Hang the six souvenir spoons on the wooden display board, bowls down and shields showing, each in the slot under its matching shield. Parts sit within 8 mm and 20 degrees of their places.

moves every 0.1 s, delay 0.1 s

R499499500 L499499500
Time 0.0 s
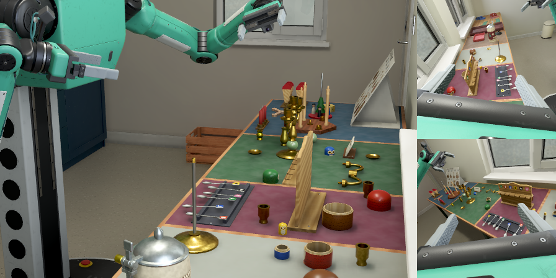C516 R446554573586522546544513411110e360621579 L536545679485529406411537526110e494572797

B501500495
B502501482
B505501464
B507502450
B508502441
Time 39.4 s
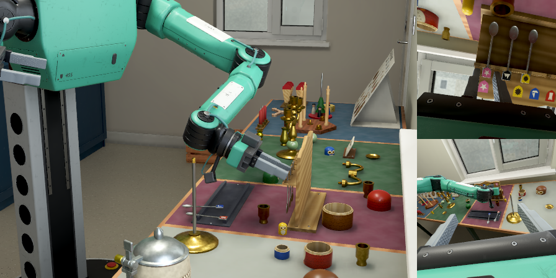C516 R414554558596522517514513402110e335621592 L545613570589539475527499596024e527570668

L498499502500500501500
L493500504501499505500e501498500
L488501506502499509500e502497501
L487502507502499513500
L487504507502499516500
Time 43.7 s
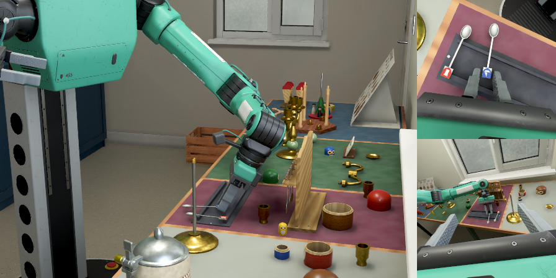C516 R414554558596522517514513402110e335621591 L507642590453588501503500600024e520592681

L500499501500500500493
hold
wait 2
L500499501499500500494
L500499501499500500504
L500499501500500500500
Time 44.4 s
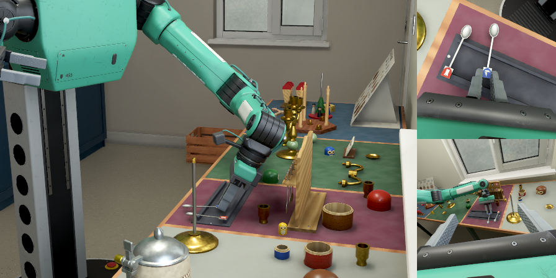C516 R414554558596522517514513402110e335621591 L507642590453588501503500600015e520592681

hold
hold
hold
hold
L503490502499500496500
L507480502499501492500
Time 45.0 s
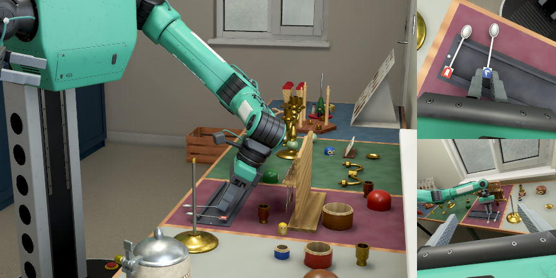C516 R414554558596522517514513402110e335621591 L508642590453588501503500600015e520592681

L512476503499502487500
L516476503498503484500
L519477503497503483500
L519480504498503482500e514482504
L520482506498502481500
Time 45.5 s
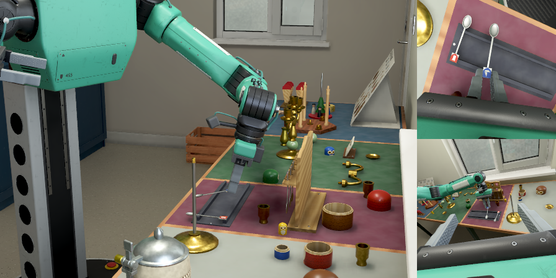C516 R414554558596522517514513402110e335621591 L515630590477597500507502600015e526585683

L521484506497502482500
L520487506497502482500
L519488506497503482500
L518489507498503482500
L518489507497502482500
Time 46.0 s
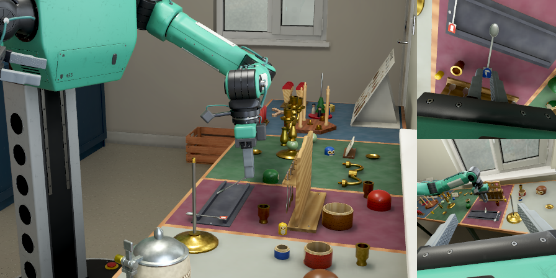C516 R414554558596522517514513402110e335621591 L526622593512599495513503599015e533578687

L517490507497502482500
L516491507497502482500
L515492506497502481500
L514493506497502481500e505492506
L513493506497502482500
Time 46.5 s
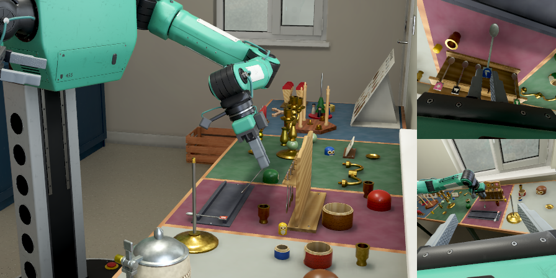C516 R414554558596522517514513402110e335621591 L535617596545589489518503598015e536574692

L512493505496502482500
L512494504496502482500
L511494504496502482500
L510494503497502482500
L509495502497502483500e502496499
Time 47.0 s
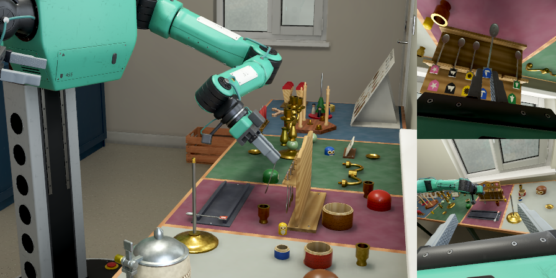C516 R414554558596522517514513402110e335620592 L542614598572567481523502597015e538572695

L509496501497502485500
L509497500498502489500
L505498500499501494500
hold
hold
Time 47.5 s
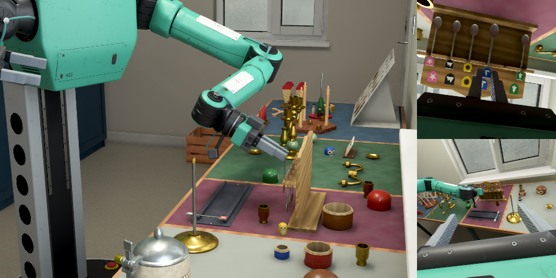C516 R414554558596522517514513402110e335621591 L547612598585547476527500596015e538571695

hold
L506500499500500502500
L512501497499500503500
L513500497
L510500498
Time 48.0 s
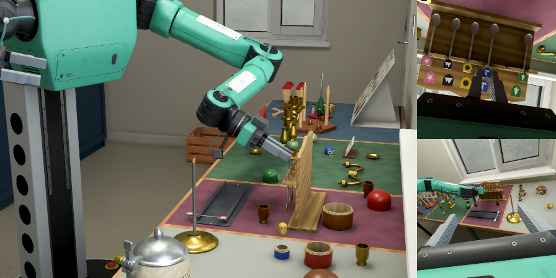C516 R414554558596522517514513402110e335621591 L550613597584549476527501596015e538570695

L507501499
L505503500
hold
hold
hold
L500500501500499500510
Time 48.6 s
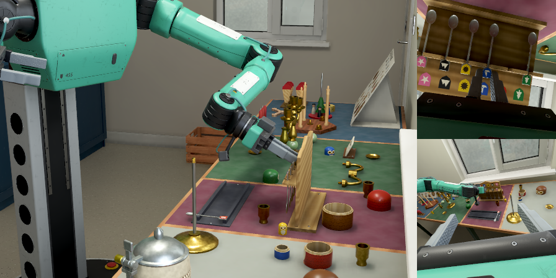C516 R414554559596522517514513402110e335621592 L553614597584548476527501596015e538570696

L500500501500499500509
hold
hold
hold
hold
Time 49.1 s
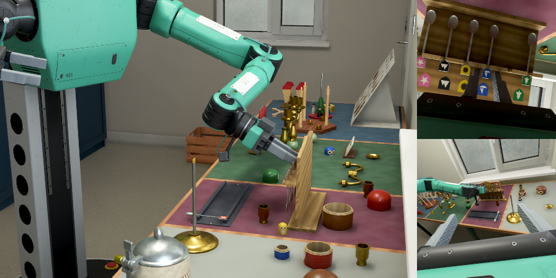C516 R414554558596522517514513402110e335621592 L553614597584548477526501597024e538571695

hold
L491499502501501505500
L483499503503501510500
L481502501504500514500e500498496
L481505497504500517500e499498493
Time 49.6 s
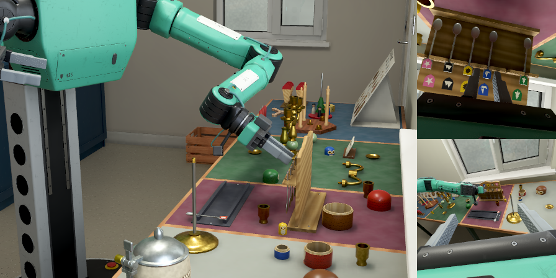C516 R414554559596522517514513402110e335621591 L549614597579558478527501596024e538571695

L481506493505500518500
L481507492505501518500
L481508490505501518500
L481509488505500518500
L481509486505500517500
